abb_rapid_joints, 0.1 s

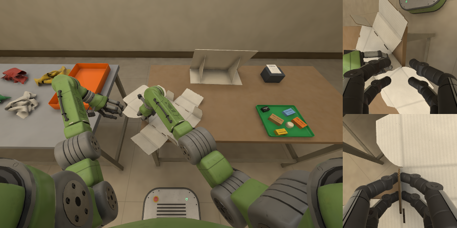R joints -32 16 63 11 37 -84 97, 566 169 58, 16 35 -92, 74 -67 -12, 0, tips 19 -6 145, 18 6 145, -18 7 145, -18 -5 145. L joints 29 6 77 19 99 -154 -42, 517 293 153, 1 -57 -82, 0 82 -57, 30, tips 18 23 147, 18 -23 147, -18 -23 147, -18 23 146. Torso joints 704. Base. Head 0 55. Camera 106 2 739, 57 0 -82, 0 -100 0
T_ROB_R: MoveAbsJ [-32.0,15.6,62.9,11.2,37.0,-83.5,97.3], vmax, fine, tool0;
T_ROB_R: g_MoveTo 0.0;
T_ROB_R: Set_thumb [18.8,-6.1,145.2];
T_ROB_R: Set_index [18.4,5.9,145.5];
T_ROB_R: Set_middle [-18.4,7.4,145.5];
T_ROB_R: Set_ring [-18.4,-4.7,144.8];
T_ROB_L: MoveAbsJ [28.7,5.6,76.9,18.8,99.3,-154.1,-42.3], vmax, fine, tool0;
T_ROB_L: g_MoveTo 30.3;
T_ROB_L: Set_thumb [18.4,23.0,146.5];
T_ROB_L: Set_index [18.4,-23.3,146.5];
T_ROB_L: Set_middle [-18.4,-23.3,146.5];
T_ROB_L: Set_ring [-18.4,23.4,146.5];
Set_torso [703.6];
Set_base [0.0,0.0,0.0];
Set_head [0.0,55.1];

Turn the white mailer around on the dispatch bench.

T_ROB_R: MoveAbsJ [-31.9,21.0,57.9,9.4,33.0,-80.1,104.1], vmax, fine, tool0;
T_ROB_R: Set_thumb [18.7,23.1,125.8];
T_ROB_R: Set_index [18.4,-35.1,111.5];
T_ROB_R: Set_middle [-18.4,-31.9,117.3];
T_ROB_R: Set_ring [-18.4,32.3,116.8];
T_ROB_L: MoveAbsJ [28.8,5.8,76.6,18.8,99.2,-154.0,-42.4], vmax, fine, tool0;
T_ROB_L: g_MoveTo 30.5;
T_ROB_L: Set_thumb [18.4,22.5,146.8];
T_ROB_L: Set_ring [-18.4,23.7,146.4];
Set_base [-0.1,0.1,0.0];
Set_head [0.1,55.1];
